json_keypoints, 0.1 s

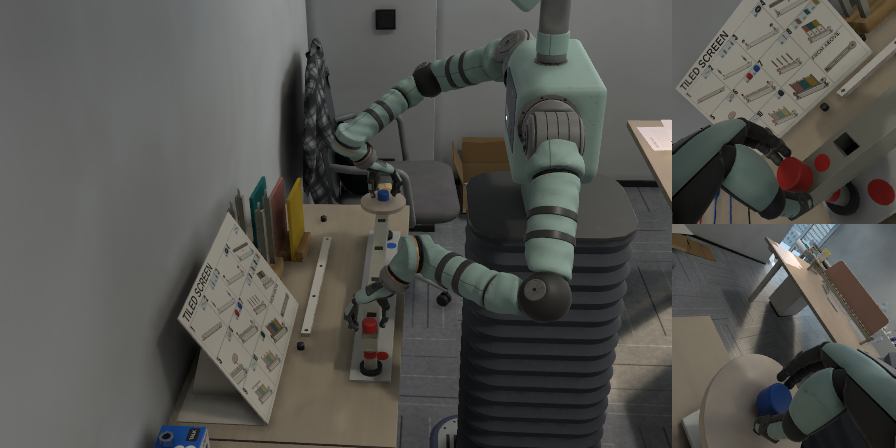R 363 -284 149, 0 0 -100, -94 -35 0, 43, tips 13 11 105, 18 67 105, 4 67 105. L 365 289 135, 0 0 -100, -100 -10 0, 43, tips 12 -12 104, 18 -67 105, 3 -67 105. Base. Camera 253 1640 1146, 11 -86 -49, -99 -10 -4
{"right": {"points": [363.3, -283.8, 268.6, 392.7, -272.8, 148.6, 333.7, -294.9, 148.6], "thumb": [13.2, 11.1, 104.7], "index": [17.6, 66.6, 105.2], "middle": [3.9, 66.7, 105.2]}, "left": {"points": [365.1, 289.6, 254.9, 333.8, 286.3, 134.9, 396.2, 292.3, 134.9], "thumb": [12.3, -11.6, 104.1], "index": [17.7, -66.8, 105.2], "middle": [3.3, -67.0, 105.1]}, "base": [0.0, 0.0, 0.000]}

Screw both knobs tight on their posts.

{"right": {"points": [363.4, -283.9, 268.4, 387.5, -274.9, 148.4, 339.1, -293.0, 148.5], "thumb": [13.2, 18.0, 104.7], "index": [17.6, 61.6, 105.2], "middle": [3.9, 61.8, 105.2]}, "left": {"points": [365.2, 289.3, 254.8, 338.5, 286.6, 134.9, 391.5, 291.7, 134.8], "thumb": [12.3, -16.6, 104.1], "index": [17.7, -61.8, 105.2], "middle": [3.3, -62.0, 105.1]}, "base": [0.0, -0.1, 0.000]}
